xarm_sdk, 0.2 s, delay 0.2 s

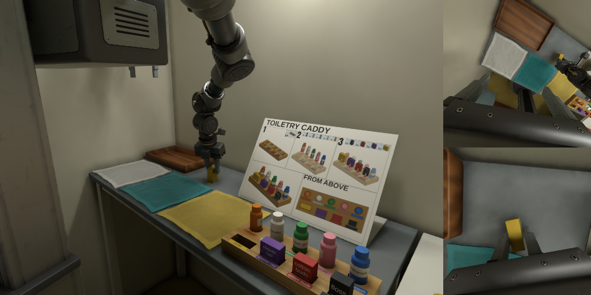R 571 -5 849, 27 2 -96, 7 -100 0, 29. L 513 273 1223, 0 0 -100, 0 -100 0, 110. Camera -291 -528 1219, 84 47 -27, 49 -87 -1
right.set_servo_cartesian([571.4, -4.9, 849.2, -180.0, -15.8, 3.8])
right.set_gripper_position(224)
left.set_servo_cartesian([512.8, 273.4, 1223.3, -180.0, 0.0, 0.0])
left.set_gripper_position(850)

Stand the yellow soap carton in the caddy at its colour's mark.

right.set_servo_cartesian([571.4, -4.4, 848.6, -179.9, -15.7, 3.8])
right.set_gripper_position(178)
